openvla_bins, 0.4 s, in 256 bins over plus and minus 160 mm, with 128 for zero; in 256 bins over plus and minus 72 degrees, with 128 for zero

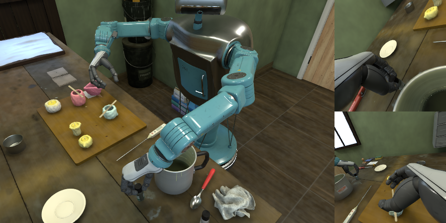R -229 -117 937, 58 81 -9, -70 44 -56, 43, tips 15 18 124, 24 75 125, 6 76 125. L -81 216 673, -1 77 63, 97 -15 20, 12, tips 15 -33 125, 24 -60 126, 6 -59 125. Camera 656, 1 -78 -62

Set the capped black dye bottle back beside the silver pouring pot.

128 128 128 128 128 128 114 128 128 128 128 128 128 128 128 128 128 138 132 128 128 128 0 128 128 128 128 128 128 128 128 128
